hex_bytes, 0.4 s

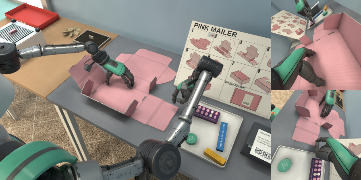R 172 699 580, 19 96 -22, -61 29 74, 0, tips 33 78 95, 29 110 122, 5 40 64, -10 38 59, -22 37 54. L -115 768 777, 3 100 0, -97 3 24, 96, tips 15 11 122, 21 -105 124, 4 -106 126, -13 -107 122, -28 -104 102. Base. Camera 783, -4 72 69, 100 5 0

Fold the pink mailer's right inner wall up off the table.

7CA780A488C97F47B6FFF8008008008008008008008008008008008008008008008008008008008008000008008008008008008007F38027FE800800800800800800800800800
